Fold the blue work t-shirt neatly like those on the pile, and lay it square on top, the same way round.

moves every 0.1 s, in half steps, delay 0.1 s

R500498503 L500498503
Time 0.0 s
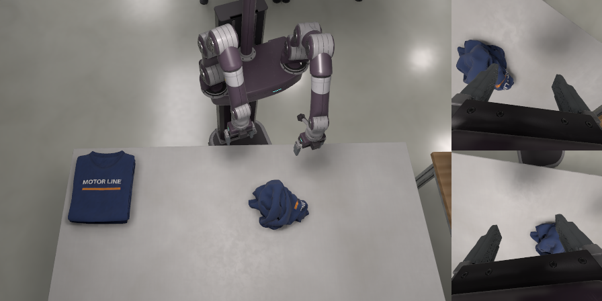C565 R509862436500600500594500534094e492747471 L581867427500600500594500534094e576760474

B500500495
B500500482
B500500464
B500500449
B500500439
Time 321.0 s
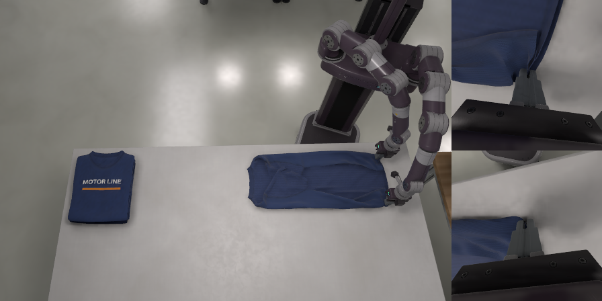C565 R684931448491600500600509503004e663817479 L684931389491600500600509502004e695820433

R492480503499500498500 L491478502
R488472504500500497500 L488470501500500497500
R484460502500500497500 L484458502499500496500
R481452501501500494500 L480448500501498494500
R477448502501500494500 L477446499501498494500
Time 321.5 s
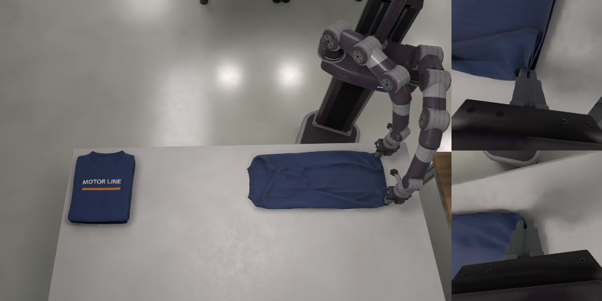C565 R681922448494600500600506503004e661807479 L681922389494600499600506503004e691812434

R474448502499500496500 L476448501501500494500
R474448502500500497500 L474448502499500496500
R474450502500500497500 L473448500498500497500
R472450503 L472448499498500497500
R471450501502500499500 L470450500498500497500
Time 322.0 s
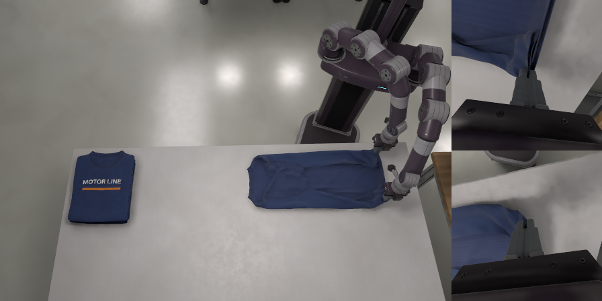C565 R674909448498600499600502503004e655793479 L674909388498600498600502503004e686801436

R468450501502500499500 L467450499498500497500
R467452502500500497500 L468452501496500498500
R467454502 L466454501496500498500
R464456502 L464456499496500498500
R461460501502500499500 L462458498496500498500
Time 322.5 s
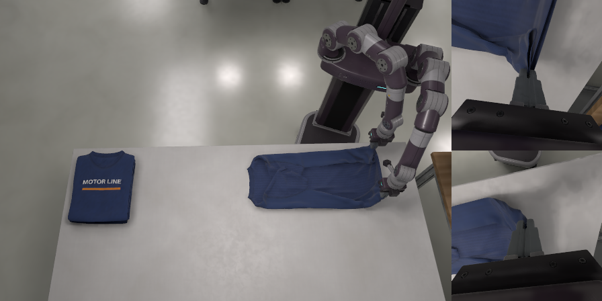C565 R666897447500600499600500503004e647781480 L666897388500600494600500503004e681793440

R458462501 L458462501496500498500
R457464502 L456464500494500499500
R456466500 L456466500
R461472501 L460470500496500501500
R468478501 L467476499
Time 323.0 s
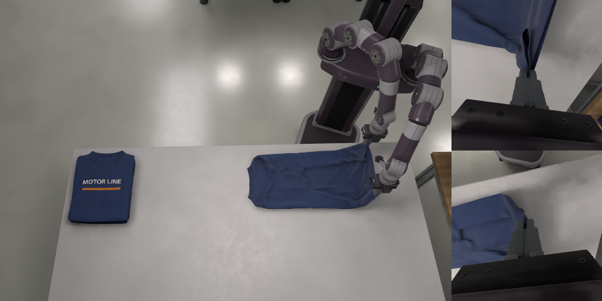C565 R656889447500600500600500503004e640774482 L656889387501600491600500503004e677789443

R477486502 L478484501497500500500
R487490502 L487492502
R494496502 L492496503
L497498502
hold
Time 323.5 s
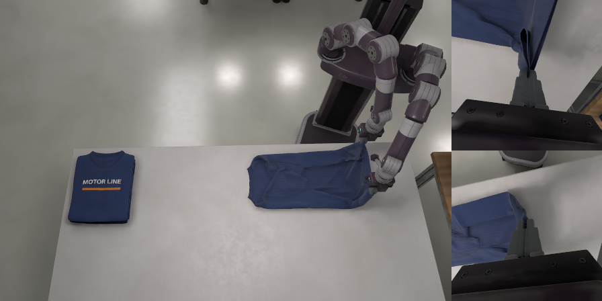C565 R651886447500600500600500503004e637771483 L651886387501599489600500503004e674788444

R500498503
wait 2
B501497500
B504488500
B508478500
B512467500
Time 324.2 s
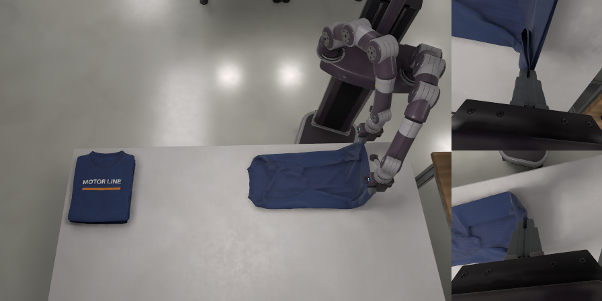C565 R648886447499600500600501503004e632771482 L648886387500599489600500503004e669788444

B516458499
B519450499
B521444499
B522439499
B523436499
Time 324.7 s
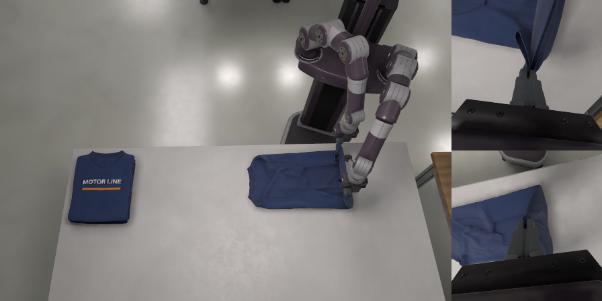C565 R621886446500600500600500503004e610771482 L621886386500599489600500503004e647788444

L500496503 B523436499
B523437499
B522440499
B520445500
B517453500
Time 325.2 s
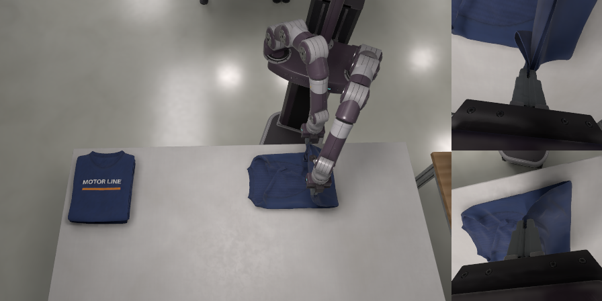C565 R583886446500600500600500502004e569771481 L582886385501599489600499503004e606788443

B514461499
B511470499
B508480500
hold
hold
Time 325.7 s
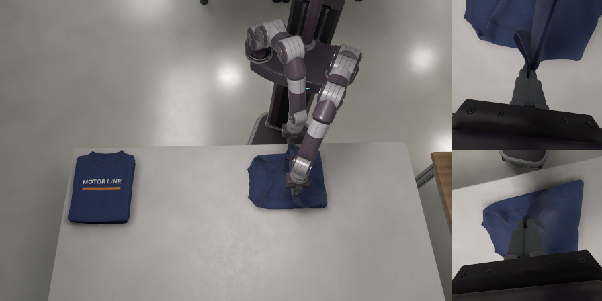C565 R567886445500600500600500502004e555771481 L567886385501599489600499503004e591788443

hold
hold
hold
hold
hold
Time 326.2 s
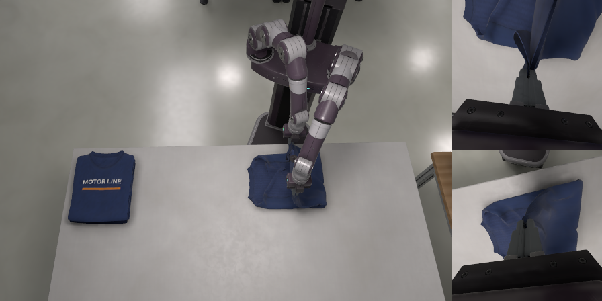C565 R568886445500600500600500502004e554771481 L568886385500599489600500503004e591788442

hold
hold
hold
hold
hold
hold
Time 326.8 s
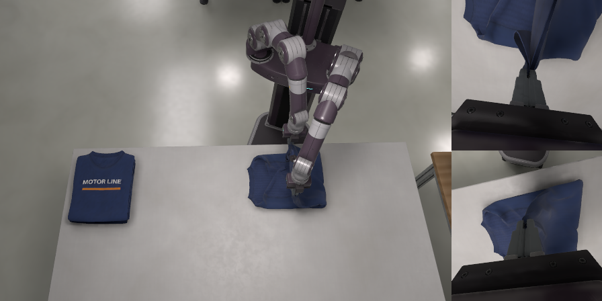C565 R569886445500600500600500502004e554771481 L568886385500599489600500503004e591788442

hold
hold
R502498503 L504498505 B501499499
R506498505 L508498507 B502498499
R510498507 L513498508 B504497498
R514498509500498500500 L517498510500498500500 B506496497
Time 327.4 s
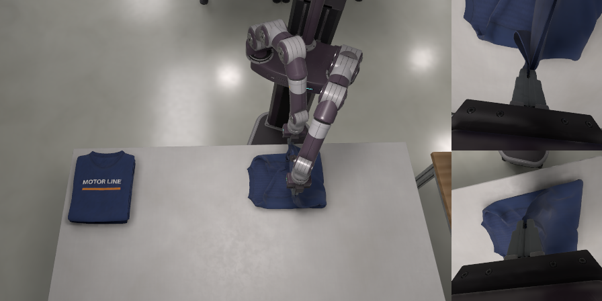C565 R569886445500600500600500502004e554771481 L568886385500599489600500502004e591787442

R518498511 L521498512 B507495495
R522500513499498498500 L527498513500498500500 B509494495
R526498518499498498500 L532498516 B510493494
R529498519502496499500 L534498519500496497500 B511492493
R530498517502496499500 L537498520 B512492493
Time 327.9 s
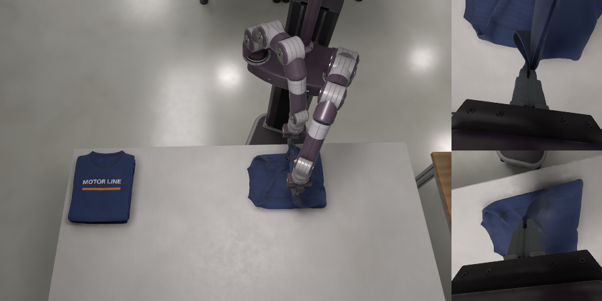C565 R569886445500600500600500502004e553771480 L568886385500599489600501502004e589784440

R534498519 L540496520500496500500 B513491493
R534498519499498498500 L541496519 B513491492
R535498521500496500500 L541498519500496500500 B513491492
R535498521500496500500 L541498522 B513491492
R537498520 L543498521500498497500 B513490492
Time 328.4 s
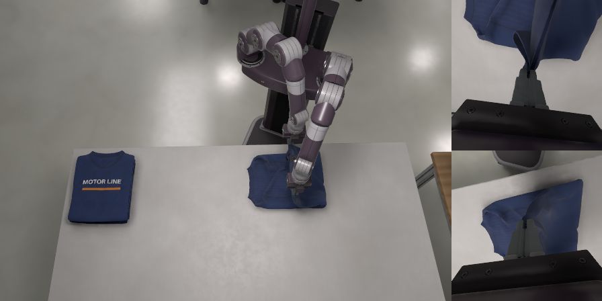C565 R569886445500600500600500502004e550771479 L568886385500599489600501503004e585779437

R534498519499498498500 L540498520500498497500 B513490492
R531498519500496497500 L537498520502496499500 B513491493
R527498517 L535496517500496500500 B512492493
R526500515500498500500 L533498515 B510493494
R525498517500498500500 L529498516500498500500 B509494494
